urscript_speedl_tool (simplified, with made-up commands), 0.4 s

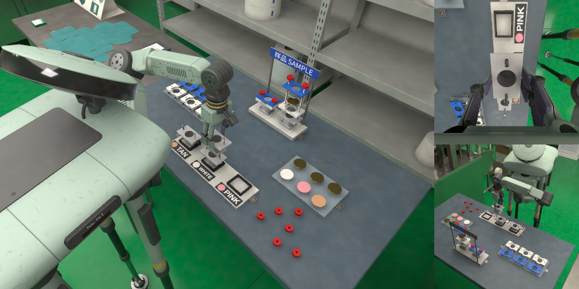R -3 727 711, -1 100 0, -75 -1 -66, 53. Base. Camera 899, 0 73 68, 100 0 0

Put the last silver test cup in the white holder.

speedl(in_tool([0.201, -0.014, 0.100, 0.00, 0.00, -0.01]), a=5)
rq_move(154)
set_base([0.000, 0.000, 0.000])
